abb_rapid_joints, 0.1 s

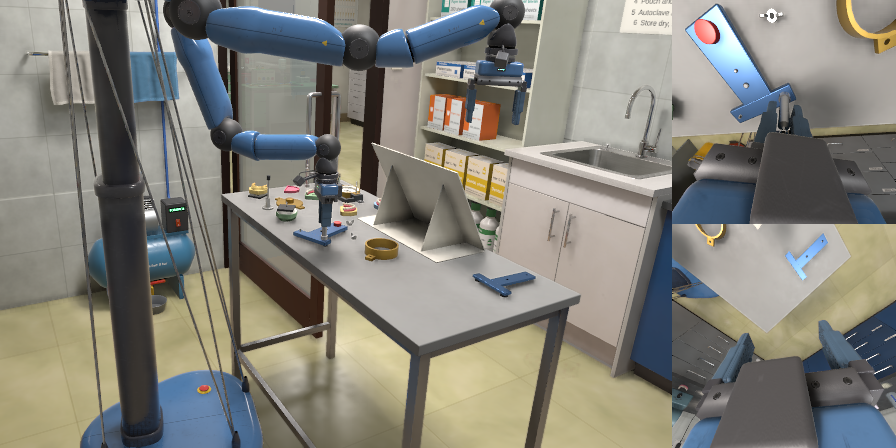R joints 20 75 37 0 -112 -90, 707 -448 452, 0 0 -100, 94 -35 0, 94. L joints -35 15 81 0 -96 32, 445 -41 79, 0 1 -100, -5 -100 -1, 22. Torso joints 845. Base. Camera -28 -1563 648, 30 89 -34, 95 -30 4
T_ROB_R: MoveAbsJ [20.3,74.9,37.1,0.0,-111.9,-89.8], vmax, fine, tool0;
T_ROB_R: g_MoveTo 94.0;
T_ROB_L: MoveAbsJ [-35.2,14.7,81.0,-0.2,-96.1,32.4], vmax, fine, tool0;
T_ROB_L: g_MoveTo 21.7;
Set_torso [845.0];
Set_base [0.0,0.0,0.0];

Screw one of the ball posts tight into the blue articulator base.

T_ROB_L: MoveAbsJ [-35.2,14.4,81.3,-0.1,-95.7,60.8], vmax, fine, tool0;
Set_base [0.0,0.1,0.0];
